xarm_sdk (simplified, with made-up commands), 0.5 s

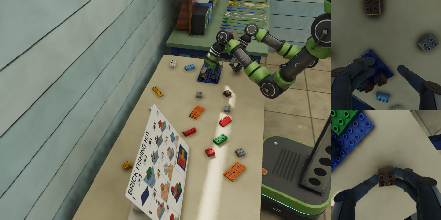R 502 -115 782, 0 0 -100, -38 -93 0, 26, tips 0 -21 144, 12 22 146, -12 22 146. L 583 95 828, 7 -15 -99, 50 86 -10, 45, tips 0 31 145, 12 -31 146, -12 -31 146. Base. Camera 88 1280 1724, 42 -61 -67, -84 -54 -4
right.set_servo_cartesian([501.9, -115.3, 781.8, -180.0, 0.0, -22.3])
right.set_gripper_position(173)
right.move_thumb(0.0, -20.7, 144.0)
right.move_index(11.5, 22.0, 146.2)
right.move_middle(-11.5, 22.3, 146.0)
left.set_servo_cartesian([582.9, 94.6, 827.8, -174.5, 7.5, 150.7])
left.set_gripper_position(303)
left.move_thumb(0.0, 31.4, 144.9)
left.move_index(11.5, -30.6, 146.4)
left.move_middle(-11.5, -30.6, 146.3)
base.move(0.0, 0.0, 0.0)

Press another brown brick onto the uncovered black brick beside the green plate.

right.set_servo_cartesian([589.4, -50.9, 813.6, -182.6, 0.1, 8.8])
right.set_gripper_position(72)
right.move_thumb(0.0, -1.1, 136.7)
right.move_index(11.5, 4.2, 140.2)
right.move_middle(-11.5, 4.5, 140.0)
left.set_servo_cartesian([515.0, 197.7, 818.9, -157.9, 20.4, 201.2])
left.set_gripper_position(305)
left.move_thumb(0.0, 31.8, 144.9)
left.move_index(11.5, -30.7, 146.3)
left.move_middle(-11.5, -30.7, 146.3)
